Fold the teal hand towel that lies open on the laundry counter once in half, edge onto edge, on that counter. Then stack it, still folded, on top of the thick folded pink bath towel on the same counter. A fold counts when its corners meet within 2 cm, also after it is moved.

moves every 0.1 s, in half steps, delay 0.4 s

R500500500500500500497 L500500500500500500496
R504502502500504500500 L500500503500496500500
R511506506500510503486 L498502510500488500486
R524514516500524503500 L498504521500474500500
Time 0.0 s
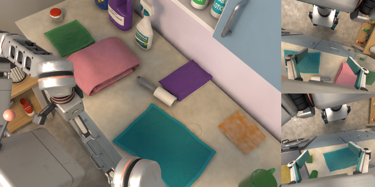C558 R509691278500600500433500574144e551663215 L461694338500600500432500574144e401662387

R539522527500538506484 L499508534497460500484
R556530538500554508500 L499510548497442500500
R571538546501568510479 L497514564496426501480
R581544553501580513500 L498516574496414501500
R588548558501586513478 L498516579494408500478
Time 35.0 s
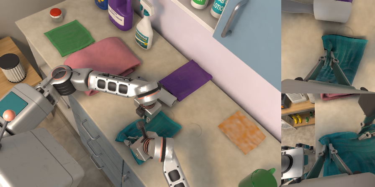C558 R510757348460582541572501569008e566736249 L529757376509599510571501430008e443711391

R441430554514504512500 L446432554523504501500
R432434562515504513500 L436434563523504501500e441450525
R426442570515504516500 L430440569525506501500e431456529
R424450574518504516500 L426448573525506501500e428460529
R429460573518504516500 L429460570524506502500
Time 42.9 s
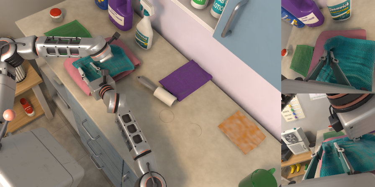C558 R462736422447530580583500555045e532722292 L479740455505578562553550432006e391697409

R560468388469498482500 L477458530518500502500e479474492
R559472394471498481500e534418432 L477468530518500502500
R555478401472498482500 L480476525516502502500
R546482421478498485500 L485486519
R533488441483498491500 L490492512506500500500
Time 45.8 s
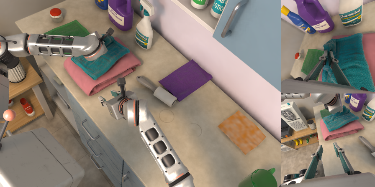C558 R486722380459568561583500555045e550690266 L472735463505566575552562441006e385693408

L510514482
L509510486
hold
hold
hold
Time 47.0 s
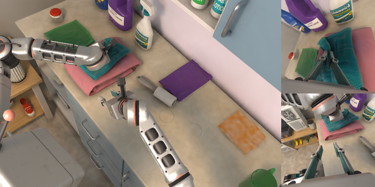C558 R486722380459568561583500555045e550690266 L476741457507567574550562439006e387694409

L488492522
L493484513494496500500
L494480508
L497478506500500500504
L497474506496498498500
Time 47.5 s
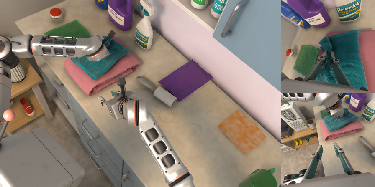C558 R486722380460568561583500555045e550690266 L473740462504574567557553437027e387695409

L497462503492498497506
L496444498483496494500
L496426493478496491510
L493412484471496486500
L489404474468496484510
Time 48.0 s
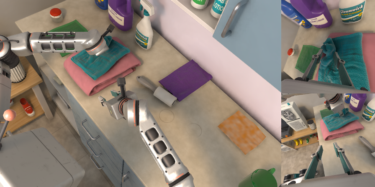C558 R486722380459568561583500555045e550690266 L472735463503576564558551436050e387692408

L483404461464496482500
L479410454464496482511
L476422451465498481500
L476436454469498482500
L480456464475500482500
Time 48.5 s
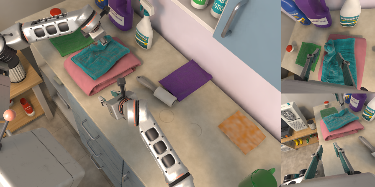C558 R486722380459568561583500555045e550690266 L470716459510588547564531429070e387685405

L485472476482500487500
L490486487
L496494496
L499498499499500499500
hold
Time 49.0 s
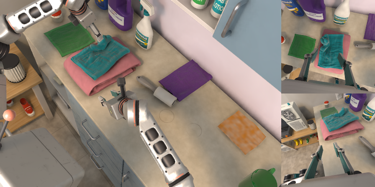C558 R486722380459568561583500555045e550690266 L466703450522594527567506426080e382681403

hold
hold
hold
L501502499
hold
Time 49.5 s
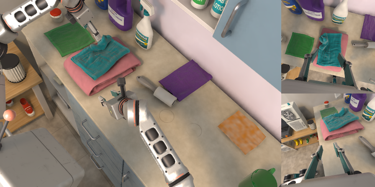C558 R486722380459568561583500555045e550690266 L465702450524594526567503426080e381681403

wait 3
L507510504499502501494
L517520512499504501478
L533538521500510503500
L547554530500514503480
L557568537498518504500
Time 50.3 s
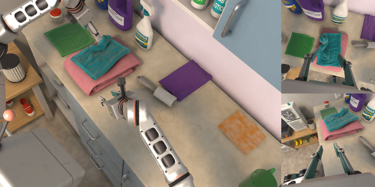C558 R486722380459568561583500555045e550690266 L465703449523594526567503426080e382681403

L564576541498522504477
L565580543498522504500
L563580540498520504488
L550578532499516501500
L538574522499512501500
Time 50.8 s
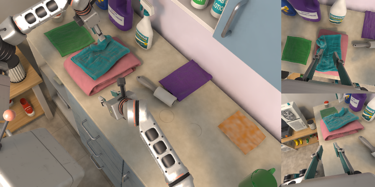C558 R486722380460568561583500555045e550690266 L474713455523595522560504420035e392686405

L521566513500508500500
L510558507
R500500500 L503544503
L500530500
L500516500
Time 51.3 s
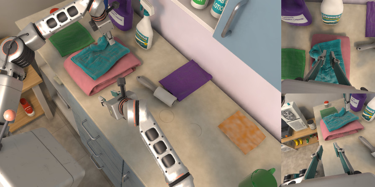C558 R486722380460568561583500555045e550690266 L485730462523596517549504413014e404693406

hold
hold
hold
hold
L500504500
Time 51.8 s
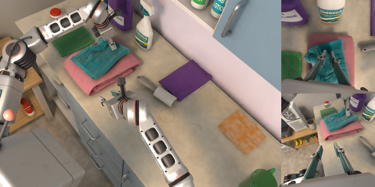C558 R486722380460568561583500555045e550690266 L486738463523596517548504412014e402697408

L500508500
L500512500
L500514500
L500514500
L500514500
L501514499
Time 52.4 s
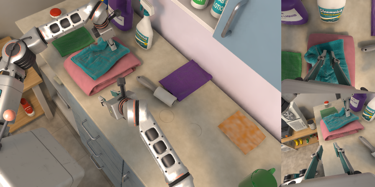C558 R486722380459568561583500555045e550690266 L486739463524596517548504412014e401697408

L501514499
L500514500
L500514500
L500516500
L500516500
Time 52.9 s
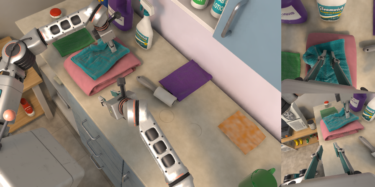C558 R486722380459568561583500555045e550690266 L486742463524596517548504412014e401699409

L500518500
L500516500
L500498500
hold
hold
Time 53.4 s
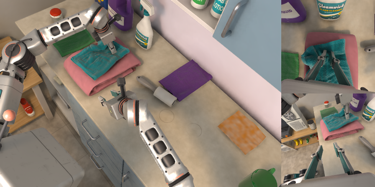C558 R486722380459568561583500555045e550690266 L486745463524596517548504412014e400700409

hold
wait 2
L497500506504500502519
L494498511507500502538
L491498517
L488498519503500500540
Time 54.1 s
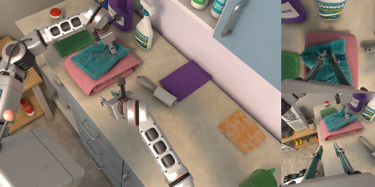C558 R486722380459568561583500555045e550690266 L486744463524596517548504412014e400700409

L488500522500500500539
L487500524500500500537
L488502525
L488504525500500500520
L488506528
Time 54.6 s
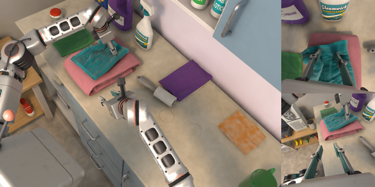C558 R486722380459568561583500555045e550690266 L484743466523595520548507412068e399700409

L489508527500500500521
L491508525
L491508522501500501507
L492508521
L494506517
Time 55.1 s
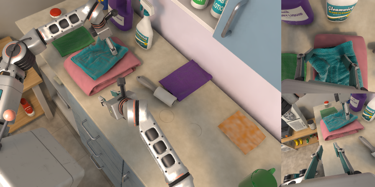C558 R486722380460568561583500555045e550690266 L481744472523595520548507412123e401701409

L497492511
L497472506
L499446501
L497428497
L493418493500500500500
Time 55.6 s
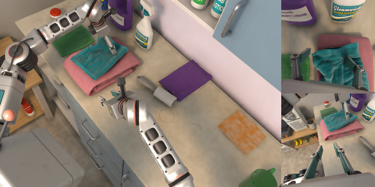C558 R486722380460568561583500555045e550690266 L480745476522595520548507412130e403701409

L490418490
L489432491
L492450491
L495472494
hold
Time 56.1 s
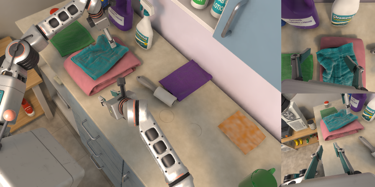C558 R486722380459568561583500555045e550690266 L479731475523595520548507412130e406694406

hold
hold
L496502501497498497497
L487502504494494494488
L474506508488490490500
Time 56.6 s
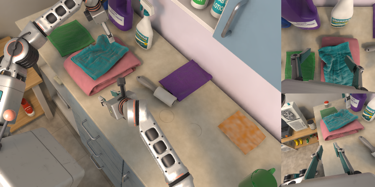C558 R486722380459568561583500555045e550690266 L478724474523595520548507412130e407690404

L466508510482486484489
L456510512476482481500
L452510513474480478489
L449508516474478478500
L449510516474478475489
L450510514474478475500
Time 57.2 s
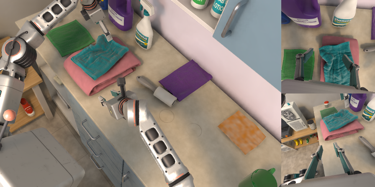C558 R486722380459568561583500555045e550690266 L473725475528595514553497415107e402692406

L447510514474478475489
L450508514472478477500
L450510514472478477492
L454514513474480478500
L457518510474480478494
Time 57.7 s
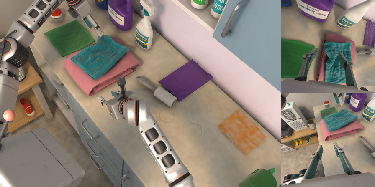C558 R486722380459568561583500555045e550690266 L462727478543590502563471428081e392697409

L463522507472478477500
L467524506474478475495
L470526506474478475500
L472526505474478475496
L474524505474480478500
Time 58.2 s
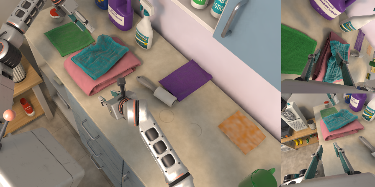C558 R486722380459568561583500555045e550690266 L452730481559581492566447447061e383703411

L476522504476482481500
L482516504482486484500
L486512502489490488500
hold
L497502500497498497497
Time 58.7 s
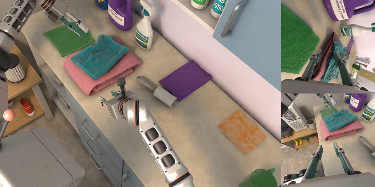C558 R486722380460568561583500555045e550690266 L446735482574567489562427471052e371713412

L500500500499500499497
hold
hold
hold
hold
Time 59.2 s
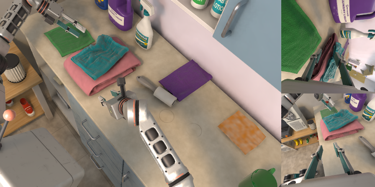C558 R486722380459568561583500555045e550690266 L443737483578561489558421480050e367716411

L499502496499498496500
L499506490497498491503
L495510483492494483500
L494512473489494474500
L490516469487492466500
L488516464487492463503
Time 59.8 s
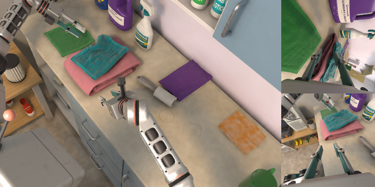C558 R486722380459568561583500555045e550690266 L443737482579560489557420480049e365717411

L488516464487492463500
L490514466487492466500
L491510473488492473500
L493506481491494481500
L496504490495498489500
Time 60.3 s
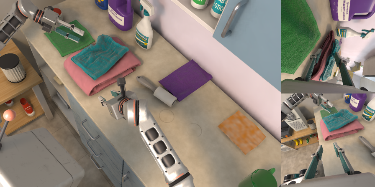C558 R486722380459568561583500555045e550690266 L442741476591541489540409490055e348726406

hold
hold
L500500500500500500500
hold
hold
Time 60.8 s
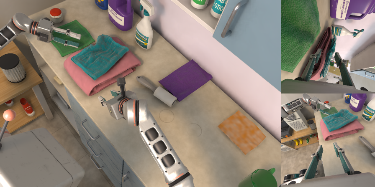C558 R486722380459568561583500555045e550690266 L440742471596525491525403498055e340728402

R492504521504500502485 L510498502500500503490
R483510543507502504475 L523494503501500507500
R471518574513504507500 L548484510501500510500
R466524595515504510488 L568476513501500510500
R460528609519504512500 L583476512501500507500
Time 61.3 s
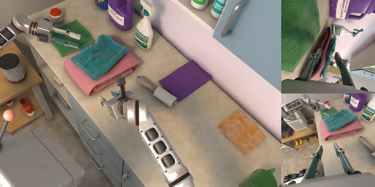C558 R486722380459568561583500555045e550691266 L440743471596525491525403498055e340728402

R459532613521506513500 L585488511
R459536613521506513500 L573504505
R460540609522506512500 L559514502
R465548599521506510500 L545514498
R468554585518506510500 L535508497
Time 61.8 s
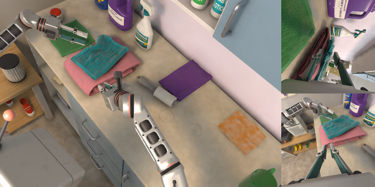C558 R480727398457559568584500554015e542700280 L453739473595531491531405497045e351728407

R477556563 L533504497
R486554541 L531500495
R495546521 L531496495
R500540508503502500500 L530492497
R500526503 L523486498
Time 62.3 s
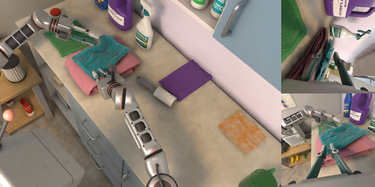C558 R471737420455546576586501551015e531715292 L464741474595531491531405497045e357730409

R500516500 L516482499
R500508500 L507480499
L504480499
L503486500
hold
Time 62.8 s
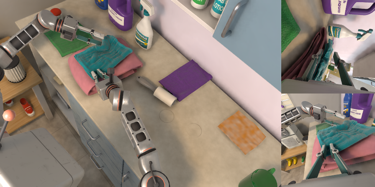C558 R470745423455543578587500550015e529720293 L469739473595531491531405497045e360729410

hold
hold
hold
hold
L497500503
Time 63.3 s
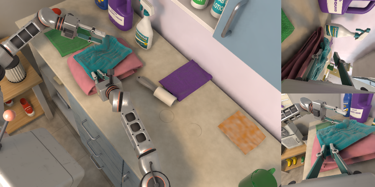C558 R470746423455543578587500550015e529721293 L470736473595531491531405497045e361729410

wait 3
L500500500
hold
L499500499
L492498500
L484498501
L470494501501502501500
L459490500503502506503
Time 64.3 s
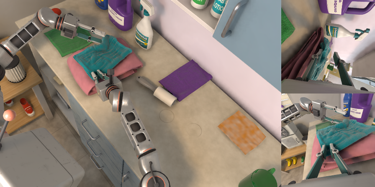C558 R470746423455544578587500550015e529721293 L470736473595531491531405497045e361728410

L459484500508504514500
L469480496514508523506
L487476495520512536500
R501502501 L502474493526514545500
L509470492530516552503
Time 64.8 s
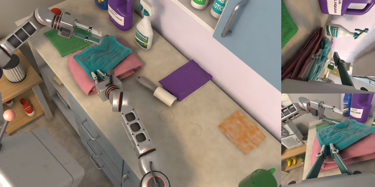C558 R470746423455544578587500550015e529721293 L464735473594533491533406496047e357727409

L512470492531516553505
L514474492532516555500
L519482491532516555500
L523490486532516555500e574424491
L526498484531514553500e575426489
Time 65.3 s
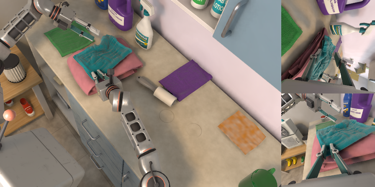C558 R470746423455543578587500550015e529721293 L463729472579560490557421476056e368714411

L529502484531514553500
L529502484531516553504
L529502484530516552500
L526502487527514546500
L520500489523510536500
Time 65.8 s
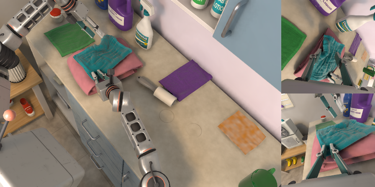C558 R470746423455543578587500550015e529721293 L467727469549587500577457453056e384699410

L513500493515506524500
L507500496508504514500
hold
hold
hold
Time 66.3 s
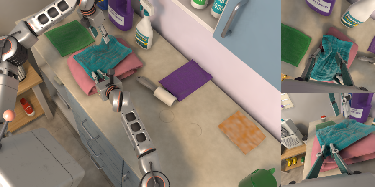C558 R470746423455543578587500550015e529721293 L473727466518597516580495440060e399690406

hold
hold
L500502500
hold
L501502499
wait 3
